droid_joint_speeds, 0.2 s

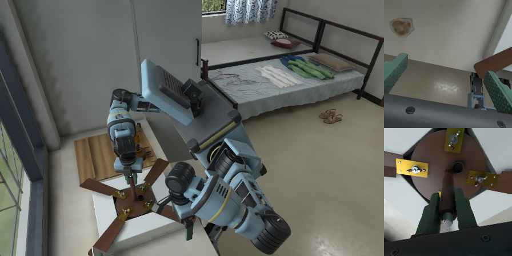R joints 136 5 -97 94 108 -84 20, 432 50 202, 0 -1 -100, -92 40 0, 21. L joints 148 83 -86 124 -66 115 -134, 333 399 306, 0 0 -100, 0 -100 0, 110. Torso joints 394. Base. Camera 530 932 1089, -33 -75 -58, -92 40 0

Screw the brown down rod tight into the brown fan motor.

[0.19, -0.03, -0.23, 0.02, 0.19, 0.21, 2.21, 0.92, -0.01, 0.00, 0.00, 0.01, 0.00, -0.01, 0.01, 0.00, 0.004, 0.000, 0.000, 0.00]
